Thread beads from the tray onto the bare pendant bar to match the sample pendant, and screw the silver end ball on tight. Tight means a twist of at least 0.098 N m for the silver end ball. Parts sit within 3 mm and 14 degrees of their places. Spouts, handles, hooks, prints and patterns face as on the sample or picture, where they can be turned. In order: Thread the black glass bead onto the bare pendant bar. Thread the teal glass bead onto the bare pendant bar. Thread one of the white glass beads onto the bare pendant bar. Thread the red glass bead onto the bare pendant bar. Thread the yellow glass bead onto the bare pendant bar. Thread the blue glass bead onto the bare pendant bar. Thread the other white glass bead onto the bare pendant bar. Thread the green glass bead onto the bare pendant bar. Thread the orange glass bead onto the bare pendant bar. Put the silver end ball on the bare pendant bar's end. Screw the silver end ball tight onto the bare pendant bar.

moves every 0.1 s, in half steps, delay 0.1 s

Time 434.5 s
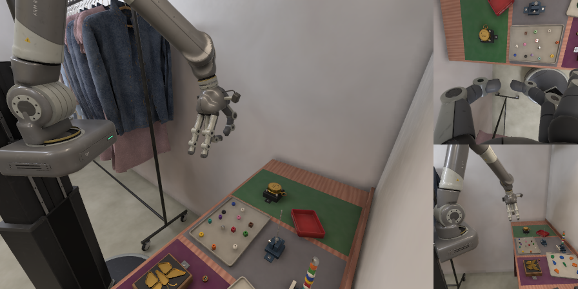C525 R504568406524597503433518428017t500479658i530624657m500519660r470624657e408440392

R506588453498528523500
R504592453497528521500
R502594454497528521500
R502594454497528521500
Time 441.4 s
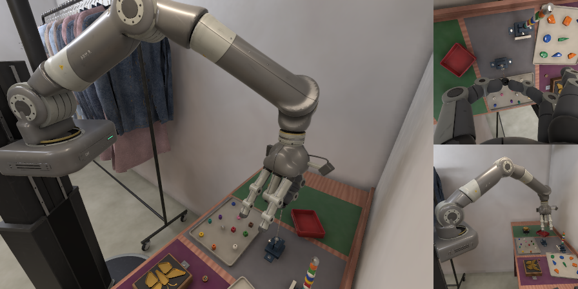C525 R543593352498599487421490440009t500482657i530613666m500514660r470613666e458480379

R500512500
R500512500
R500510500
R500506500
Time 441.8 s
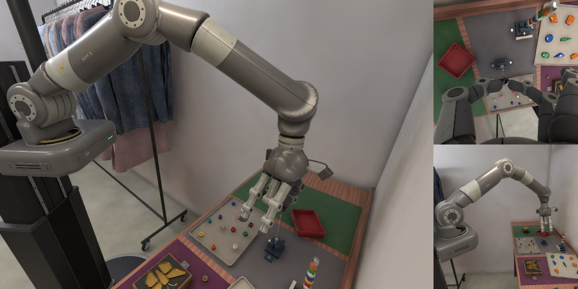C525 R543595352498599487421490440009t500482657i530613666m500514660r470613666e458481379

hold
hold
hold
R500512500
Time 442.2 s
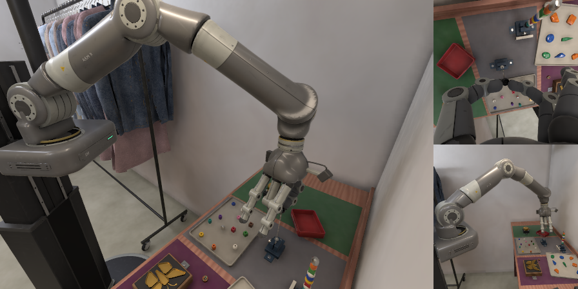C525 R543596352498599487421490440009t500482657i530613666m500514660r470613666e458482379

R500528500
R500544500
R500554500
R500558500
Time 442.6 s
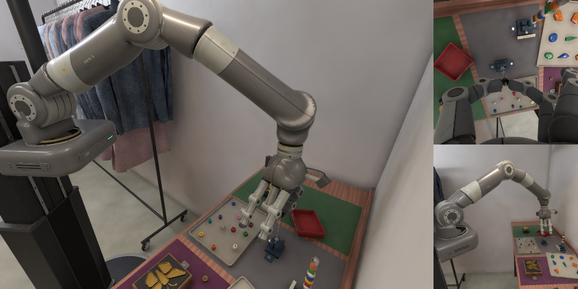C525 R543603352498599487421490440009t500482657i530613666m500514660r470613666e461486379

R500558500
R500558500
R500556500
R500546500e510528491
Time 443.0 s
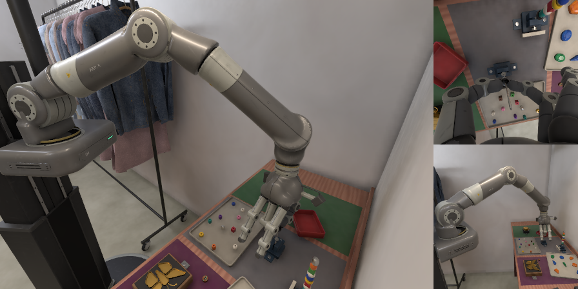C525 R543615352497599487421490440009t500482657i530613666m500514660r470613666e464492379

R500532500t500501500
R499516498m500499500
R500504500t500499500m500501500
Rt500498500m500503500
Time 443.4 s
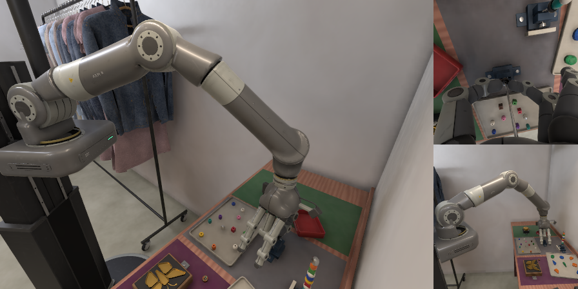C525 R543622352498599487421490440009t500482657i530613666m500514660r470613666e465497378

Rt500496500m500504500
Rt500498500i500505496m500504500r500505496
Ri500508494r500508494
Ri500509493r500509493
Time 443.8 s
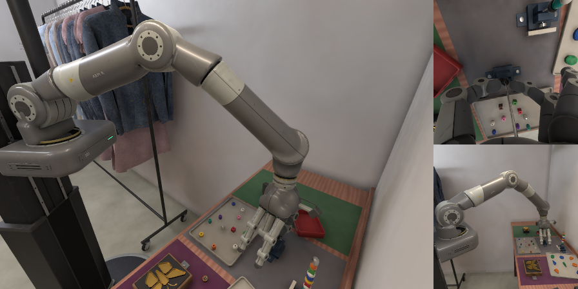C525 R543622352498599487421490440016t500479657i530616664m500518660r470616664e465497378

hold
Ri500504497r500504497
hold
Ri500501499r500501499
hold
